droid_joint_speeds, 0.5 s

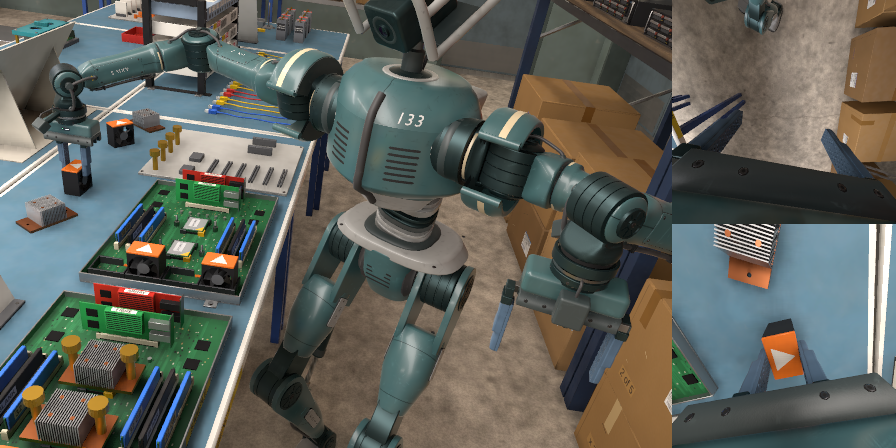R joints 74 99 -88 75 -84 77 -53, 280 -680 51, 0 -1 -100, 47 -88 1, 37. L joints 99 85 -78 113 -80 109 -134, 351 408 219, 0 0 -100, -26 97 0, 110. Torso joints 368. Base. Camera 962 453 679, -74 -45 -50, -57 81 12

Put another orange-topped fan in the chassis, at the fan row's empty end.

[0.05, 0.01, 0.32, 0.42, -0.12, 0.34, 0.99, 0.75, 0.00, 0.00, 0.00, 0.00, 0.00, 0.00, 0.00, 0.00, 0.000, 0.000, 0.000, 0.000]
